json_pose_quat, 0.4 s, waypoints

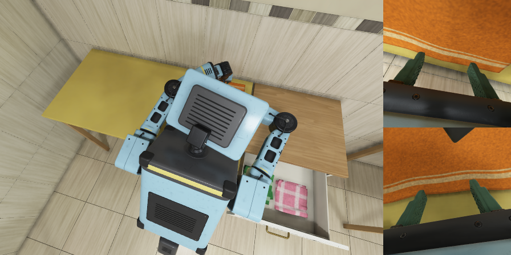R 549 1 899, 52 8 -85, 18 -98 1, 74. L 728 26 892, 41 7 -91, -18 98 -1, 74. Base. Camera -59 -57 1787, 40 15 -90, 34 -94 -1
{"right": {"position": [0.549, 0.001, 0.899], "rotation": [0.019, -0.957, -0.088, -0.275], "gripper": 0.074}, "left": {"position": [0.728, 0.026, 0.892], "rotation": [0.214, -0.087, 0.973, 0.016], "gripper": 0.074}, "base": [0.000, 0.000, 0.000]}

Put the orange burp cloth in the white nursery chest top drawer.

{"right": {"position": [0.570, 0.011, 0.856], "rotation": [0.006, -0.955, -0.034, -0.296]}, "left": {"position": [0.759, 0.025, 0.851], "rotation": [0.235, -0.033, 0.971, 0.006]}}
